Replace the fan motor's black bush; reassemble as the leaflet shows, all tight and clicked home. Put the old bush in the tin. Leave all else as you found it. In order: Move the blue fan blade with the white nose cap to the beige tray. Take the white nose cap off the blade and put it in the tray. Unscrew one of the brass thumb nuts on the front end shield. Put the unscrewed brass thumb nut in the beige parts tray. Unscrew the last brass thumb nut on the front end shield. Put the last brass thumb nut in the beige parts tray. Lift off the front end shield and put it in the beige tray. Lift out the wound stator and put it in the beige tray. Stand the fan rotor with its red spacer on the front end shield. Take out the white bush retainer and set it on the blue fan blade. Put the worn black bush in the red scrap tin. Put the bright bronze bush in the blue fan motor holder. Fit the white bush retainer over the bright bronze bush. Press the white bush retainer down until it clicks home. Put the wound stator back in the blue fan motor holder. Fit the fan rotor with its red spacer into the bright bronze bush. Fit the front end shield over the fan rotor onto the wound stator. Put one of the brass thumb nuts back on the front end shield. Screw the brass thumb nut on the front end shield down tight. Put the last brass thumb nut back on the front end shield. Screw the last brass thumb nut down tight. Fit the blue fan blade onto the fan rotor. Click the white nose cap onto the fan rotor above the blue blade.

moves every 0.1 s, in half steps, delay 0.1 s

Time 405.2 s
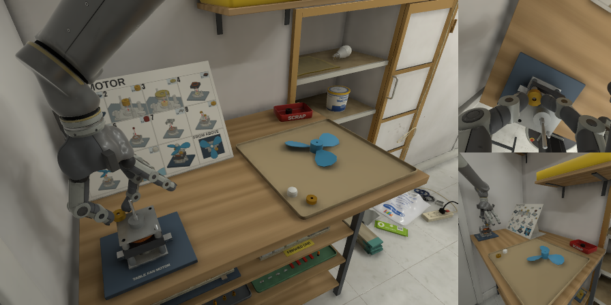C533 R441595351500600500580500559016t500480675i530608669m500519677r470607671e521481315

R500508498500534500500t500501500m500495499r500505497
Rt500499501i500499500m500496499r500509494
Ri500503498m500495499
Rt500500501m500494498r500505496
Rt500498501i500505497m500496499r500505496
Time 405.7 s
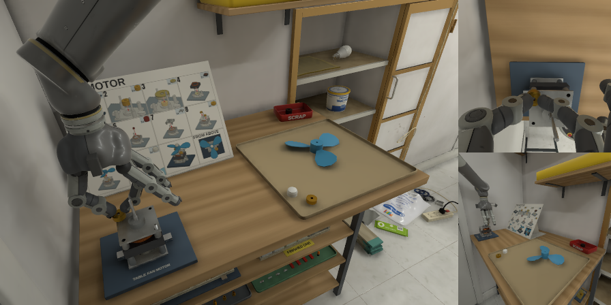C533 R441595352499600500593501537005t500486672i530603672m500514675r470611668e521481314

R501512496500498498500t500493503i500511493m500502501r500508493
R501512496500496498500t500488503i500515490m500509502
Rt500487504i500514490m500511503
R501512496498468500500t500484504i500511492m500512503
R499510496498424500500t500483505i500507494m500506501
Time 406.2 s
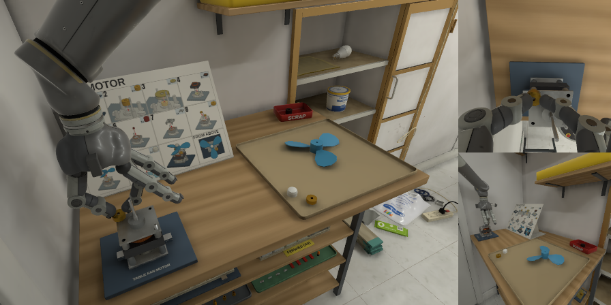C533 R441595352500600501591500541015t500484672i530619661m500522678r470613666e521481314

R500510498500400498500t500485504m500502500
R500500500500394500500t500494502
R502498500500392500500t500501500m500499500r500506495
R500498500500394500500t500504499i500503497
R500500500500396500500t500505499i500503497
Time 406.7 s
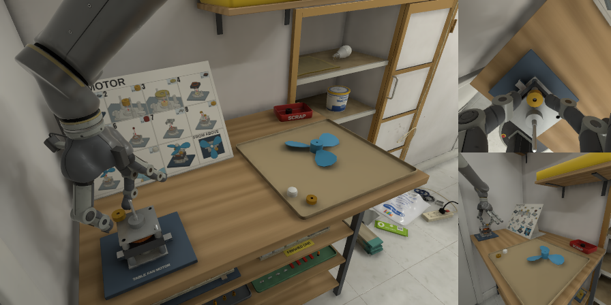C533 R441596351500600500518500598033t500469677i530620661m500525678r470614666e523481319

R500500500498394500500r500505496
R502500500498422500500i500503497r500506495
R502500500500466500500i500503497
Ri500503497
R500498500i500503497r500505496
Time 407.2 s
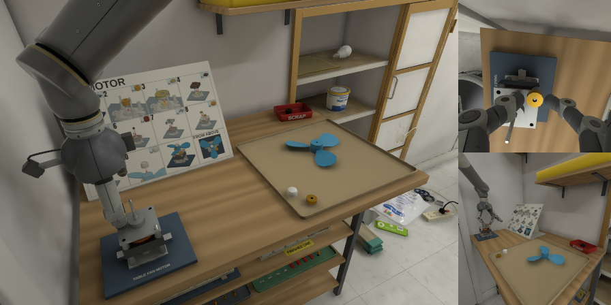C533 R441596351500600500454500589029t500472676i530618663m500525678r470617663e524481322

Rt500502500i500507494m500499500r500507493
R500500500500502500500t500506500m500495500
hold
R502500500500502500500t500505500m500495500
R502500502500504500500t500503498i500501499m500495498r500505496
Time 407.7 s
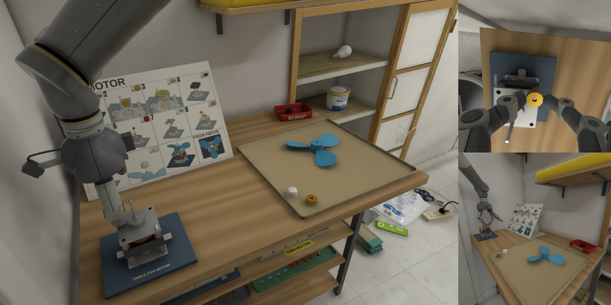C533 R441596351500600500455500589022t500476676i530624658m500522678r470619662e524481322

R500500502500532500500t500508497i500497503m500487495r500502499
R500500500500574500500t500513494i500493506m500479491r500497502
R500498500500598500500t500514495i500490508r500492506
R500498500500604500500t500515494m500479492r500492506
R496500499500606500500i500492506r500492506
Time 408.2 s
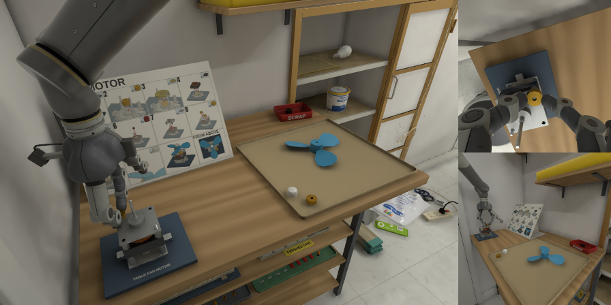C533 R441596351500600500511500599019t500478675i530616664m500519677r470616664e522482319

R500504500500606500500t500514495i500492505r500492505
R502506500502608500500t500509497i500493505m500487495r500492505
R501510496500606500500t500502500i500496502m500495499
R499510496500578500500t500501501i500498501m500495499r500496502e494506487
R501512496500534498500t500501500i500500499m500493498r500497502e499506496
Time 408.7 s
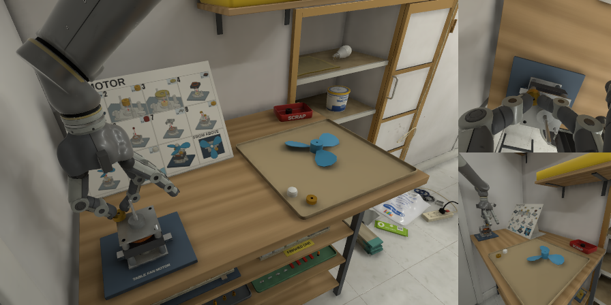C533 R441595352499600500589501545005t500486672i530607671m500514675r470606671e521481314

R501512494t500502500i500497501m500492497r500497502
Ri500495503r500495502
Rt500500501i500492504m500494498r500496502
Rt500497501i500497502m500498499r500501499
R501512494498500500500t500487502i500510494m500509501r500513492
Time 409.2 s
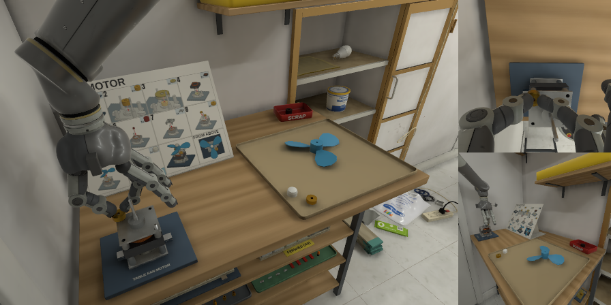C533 R441595352500600501593500537004t500486673i530601673m500514675r470600674e521481314

R501510494t500478503i500516490m500520502r500516490
R501506494t500475503i500516489m500523503r500516489
R499496496t500474503i500515488r500514490
R500476500t500487501i500511491r500510492
R504456503500498500500t500495500
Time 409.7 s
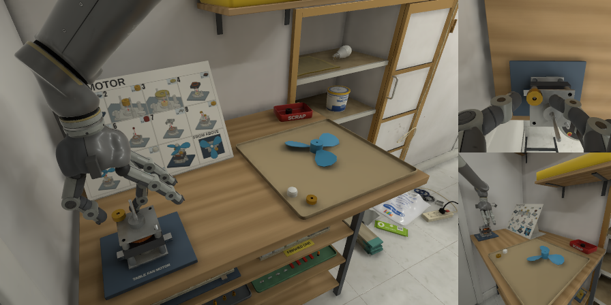C533 R441594351500600500593500537050t500462675i530620661m500535678r470621660e521480313

R508442503500496500500r500502498
R523442506500496500500t500501500r500503497
R547448512500496498500
R572462518500494498500
R589478524500492500500
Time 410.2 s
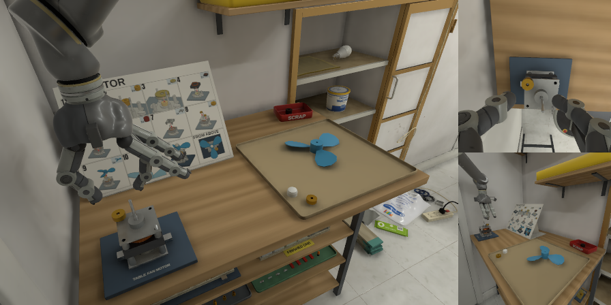C533 R448580353500600500591500540054t500460676i530625657m500537678r470622660e527462313

R599496526498492500500
R601506526498492498500
R601514526500492498500r500504496
R599518526500494498500
R599522526500494498500
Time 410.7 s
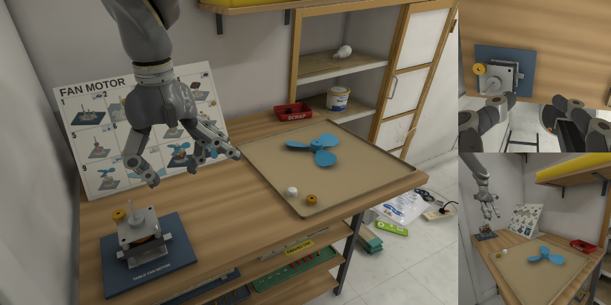C533 R473580359499600500588501547053t500460676i530625657m500537678r470622660e536448316

R597526528500492498500
R597530526500492498500
R597532524498494500500
R595532525498494500500e535488544
R595534527500492498500r500505496e533494546
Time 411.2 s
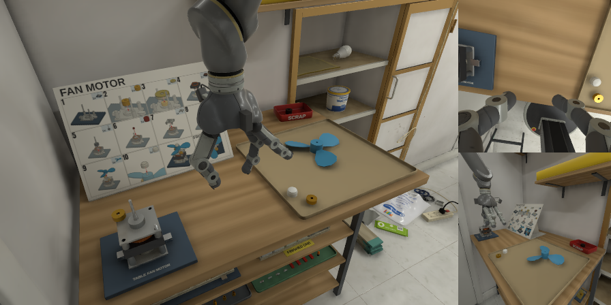C533 R503589367499600500585501553053t500460676i530625657m500537678r470622660e548441327

R593536525500492498500
R594538523500492500500r500503497
R592542523500494500500
R589542524500494500500
R580540521500494500500
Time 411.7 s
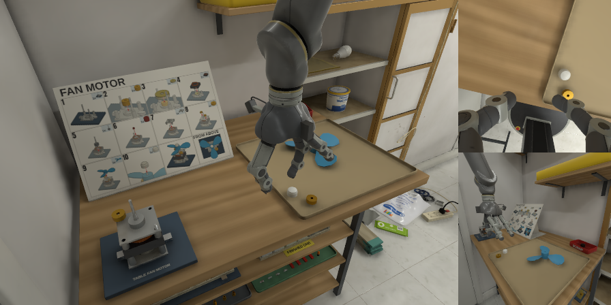C533 R528600373500600500580500559053t500460676i530625657m500537678r470625656e557442340

R568538517500494500500
R553534512
R539530510500498500500
R525522508500498498500
R514516504
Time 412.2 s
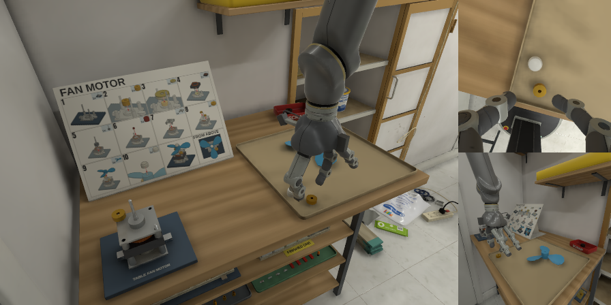C533 R544609377500600500578500563053t500460676i530625657m500537678r470625656e562447350

R506510501
hold
hold
hold
R500506500t500504500m500495500
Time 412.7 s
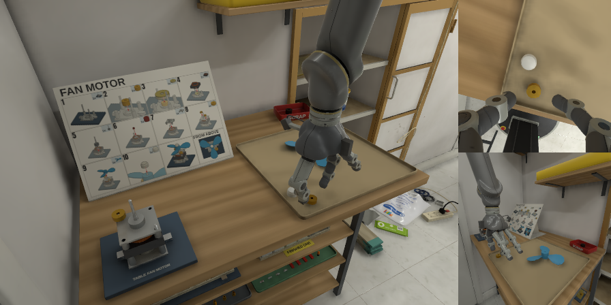C533 R545611378500600500578500563053t500460676i530625657m500537678r470625656e561448350

R500514500
R498520502t500504500
R498524502t500504500m500495500
R500522500t500504500m500496500
R502516500t500504500m500496500
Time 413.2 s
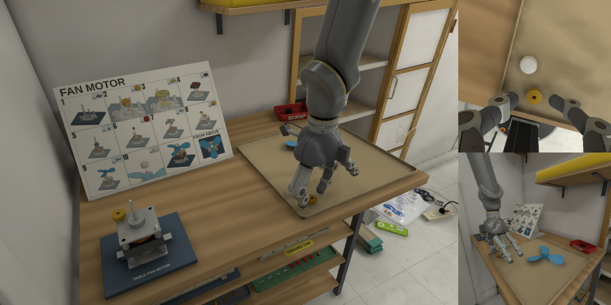C533 R545616378501600500578500563042t500465676i530625657m500530678r470625656e560453353

R500508500t500504500m500496500
Rt500504500m500496500
Rt500504500m500496500
Rt500504500m500496500
Rt500504500m500496500
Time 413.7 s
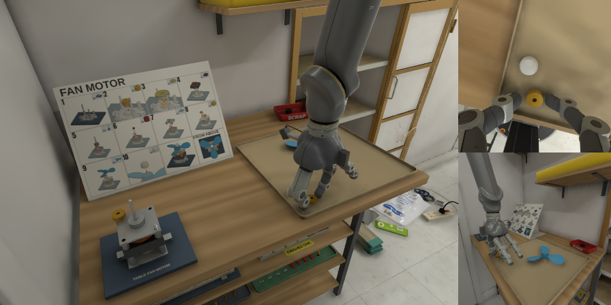C533 R545617378500600500578500563032t500469676i530625657m500525678r470625656e560453353

Rt500505500m500496500
Rm500496500
Rt500505500m500496500
Rt500505500m500496500
Rt500505500m500495500
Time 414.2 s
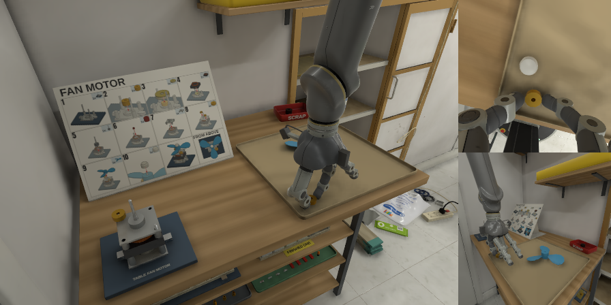C533 R545617378500600500578500563024t500473676i530625657m500520678r470625656e560453353

Rt500506500m500501500
Rt500503499i500499501m500496499r500499501
Rt500507497i500495504m500490496r500494505
R502496502500498500500t500511496i500493506m500482493r500493506
R500488500t500512496i500492506m500482493r500493506
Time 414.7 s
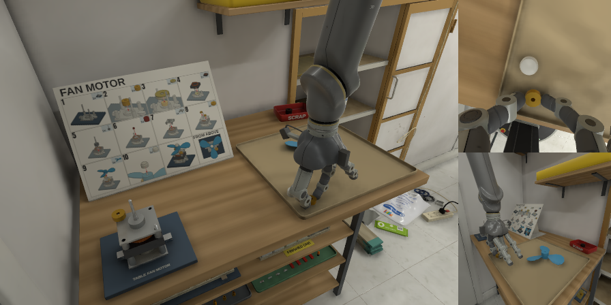C533 R545617378500600499577500564020t500475676i530621660m500518678r470621660e561453353

R489478494502492500500t500512496i500492506r500492506
R475470490502484500500i500492506r500492506
R456464483500476500500i500492505r500492506
R441462476498472498500i500492505r500492505
R430462471498468498500i500492505r500492505
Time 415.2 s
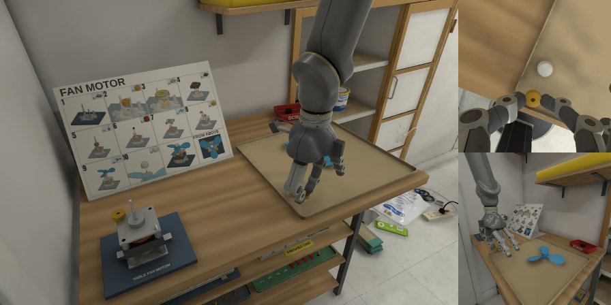C533 R536608374500600500565500576020t500475676i530609668m500518678r470610668e558447346

R424464468500464500500i500492505r500492505
R422466467500462500500i500492504r500492505
R420466469500464500500i500492504r500492504e484490471
R420468469500464500500i500493504r500495502e488492476
R420470467500464500500e484496475
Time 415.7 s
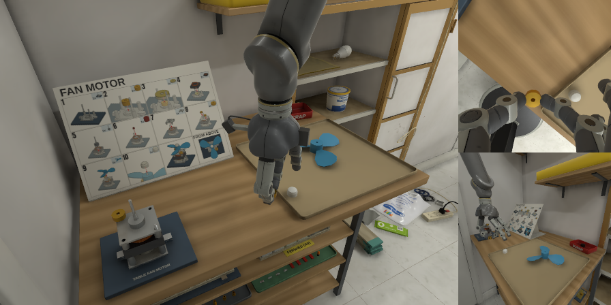C533 R514599366500600500535500594019t500475676i530598674m500518678r470598675e552443336

R420470467498464500500i500497502r500497501e482500475
R420470467498464500500e481502477
R420474467500464500500
R418474467500464500500
R419476465500464502500
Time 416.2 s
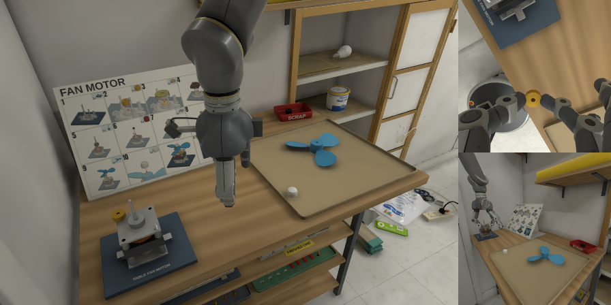C533 R491591356501600500501500600019t500475676i530595676m500518678r470596676e546445330

R418478467500464502500
R418478467500464500500
R422482469500464500500
R428488470500468500500
R439492476500474502500
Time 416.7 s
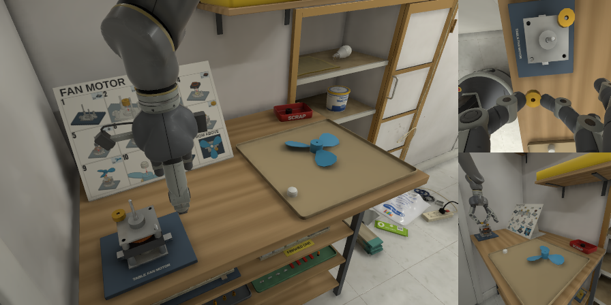C533 R469586348501600500467500594019t500475676i530595676m500518678r470595676e539451326

R451498480500478502500
R462508484500484500500
R479520491500490500500
R494530497
R500526502
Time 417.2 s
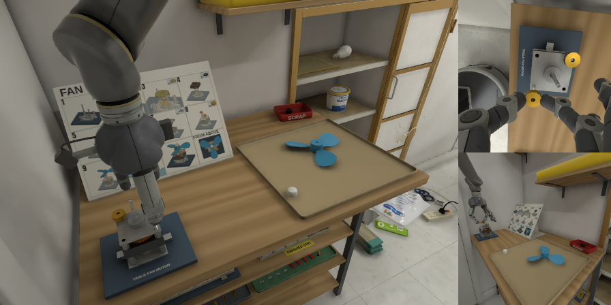C533 R461590344501600500455501589019t500475676i530595676m500518678r470595676e534458325

R500516502500500502500
R500506500
hold
hold
hold
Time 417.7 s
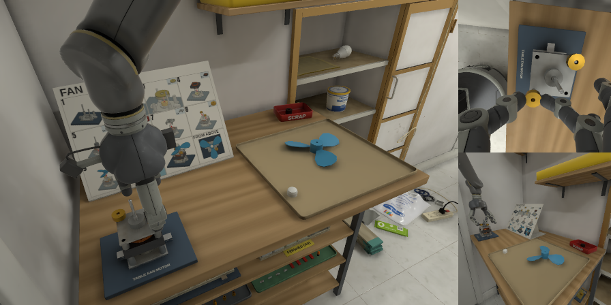C533 R461592344500600500455500589019t500475676i530595676m500518678r470595676e534459326

R500502500
R498504500
R498506500
R500506500
R500506500
R500504500
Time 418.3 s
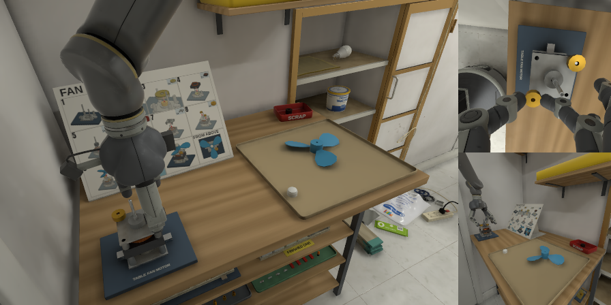C533 R460593344500600500455500589019t500475676i530595676m500518678r470595676e533460326

R500504500
R502506500
hold
hold
hold
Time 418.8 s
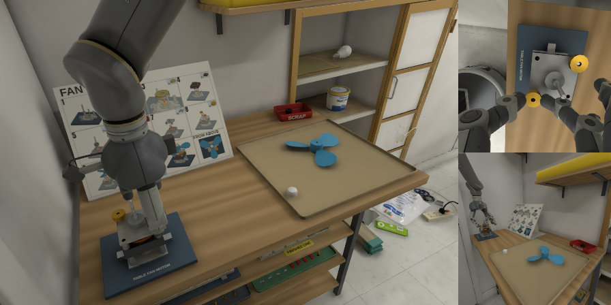C533 R461595344500600500455500589019t500475676i530595676m500518678r470595676e533461326

R500500498500502500500t500514495m500480491
R501502496500504500500i500499500m500479491
R501504496
R500504498500510500500
R500504498500548500500m500478491
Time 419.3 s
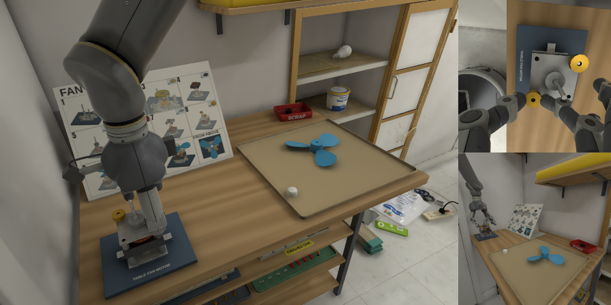C533 R461595344500600500459500591019t500476675i530594676m500518678r470595676e532461325

R501502496500586500500
R501498496500602500500
R499500496500606500500e489498470
R498500498500606500500
R498498498500606500500
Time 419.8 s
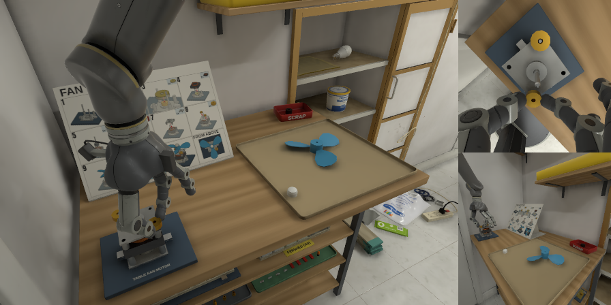C533 R461596344500600500548500588019t500476675i530594676m500518678r470595676e529461317

R496498497502608500500
R496500497502600500500
R496498499500560502500
R496498499500520502500
hold
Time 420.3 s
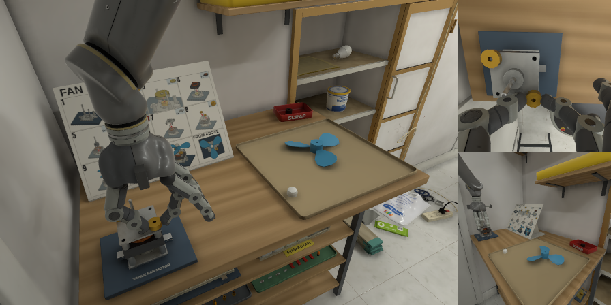C533 R461596344500600500593500537019t500476675i530594676m500518678r470595676e527461310

R496498499500500500500
hold
hold
Rt500510497m500483493
R496500499500490502500t500503499m500494498
R496500499500452502500t500499500m500501500
